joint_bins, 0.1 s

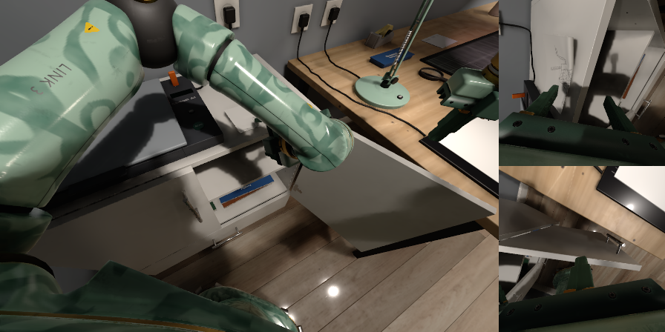R joints 120 46 -92 87 137 -118 86, 607 -283 872, -1 0 -100, -8 -100 1, 0. L joints 122 1 -116 102 117 -131 105, 558 78 798, 53 55 -64, -44 -47 -77, 85. Torso joints 135. Camera 235 21 1150, 53 16 -83, 30 -95 0

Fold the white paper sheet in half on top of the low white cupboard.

128 128 128 129 128 128 129 0 123 124 131 117 125 127 122 196 128
